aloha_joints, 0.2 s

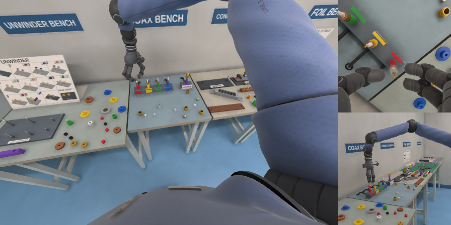R joints 115 8 -117 82 -68 32 28, 833 82 126, -6 7 -100, -71 69 9, 33, tips 0 -28 159, 15 27 160, -15 27 160. Torso joints 555. Base. Camera 134 -16 566, 63 -12 -77, -18 -98 0
[2.010, 0.139, -2.040, 1.427, -1.180, 0.559, 0.494, 0.21, 0.000, -0.028, 0.159, 0.015, 0.027, 0.160, -0.015, 0.027, 0.160, 0.555, 0.000, 0.000, 0.000]

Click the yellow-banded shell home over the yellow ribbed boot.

[2.039, 0.211, -2.010, 1.548, -1.193, 0.537, 0.529, 0.21, 0.000, -0.028, 0.159, 0.015, 0.028, 0.160, -0.015, 0.027, 0.160, 0.555, 0.000, 0.000, 0.000]
